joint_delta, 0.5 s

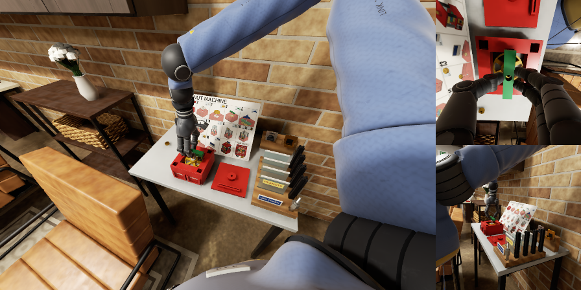R joints 126 25 -121 124 -60 20 43, 604 -64 110, -2 1 -100, -79 61 2, 16, tips 0 -19 176, 15 19 178, -15 19 178. Torso joints 603. Base. Head -19 43. Camera 134 -31 575, 68 -23 -69, -32 -95 0

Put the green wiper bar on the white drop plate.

R494499498501501492501485t500516494i500486495m500486495 B500500500
